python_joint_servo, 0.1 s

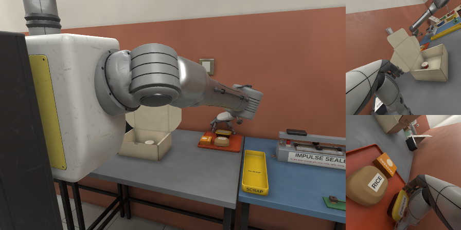R joints 61 40 -53 47 106 -51 -91, 841 -291 837, 43 -3 -90, 11 99 3, 100, tips 9 -7 134, 25 109 136, 6 109 135, -11 110 132. L joints 4 71 -14 134 66 -42 4, 521 295 949, 22 -21 -95, -68 66 -30, 104, tips 9 10 133, 25 -112 135, 6 -113 135, -12 -114 131. Torso joints 723. Base. Camera -300 -426 1265, 90 34 -28, 35 -94 -2
right.servo_j([1.073, 0.696, -0.929, 0.825, 1.850, -0.895, -1.585])
right.gripper.move(0.100)
right.move_thumb(0.009, -0.007, 0.134)
right.move_index(0.025, 0.109, 0.136)
right.move_middle(0.006, 0.109, 0.135)
right.move_ring(-0.011, 0.110, 0.132)
left.servo_j([0.065, 1.240, -0.236, 2.345, 1.153, -0.728, 0.075])
left.gripper.move(0.104)
left.move_thumb(0.009, 0.010, 0.133)
left.move_index(0.025, -0.112, 0.135)
left.move_middle(0.006, -0.113, 0.135)
left.move_ring(-0.012, -0.114, 0.131)
torso.move(0.723)
base.move(0.000, 0.000, 0.000)

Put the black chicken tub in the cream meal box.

right.servo_j([1.069, 0.684, -0.924, 0.807, 1.850, -0.895, -1.599])
right.gripper.move(0.097)
right.move_thumb(0.009, -0.005, 0.134)
right.move_middle(0.006, 0.105, 0.136)
right.move_ring(-0.011, 0.108, 0.132)
left.gripper.move(0.103)
left.move_thumb(0.008, 0.010, 0.133)
left.move_ring(-0.011, -0.114, 0.131)
